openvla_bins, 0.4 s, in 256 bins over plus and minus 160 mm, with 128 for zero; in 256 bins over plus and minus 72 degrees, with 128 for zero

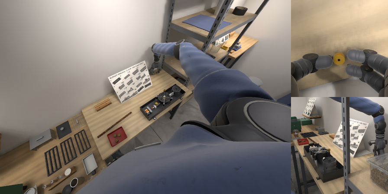R 124 -312 1273, -1 53 85, -96 22 -15, 23, tips 0 -23 159, 15 22 160, -15 22 160. Base. Head -24 55. Camera 1724, 0 -57 -82

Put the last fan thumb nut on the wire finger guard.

128 128 128 128 128 128 25 128 132 127 128 124 128 128 124 128 128 128 128 128 128
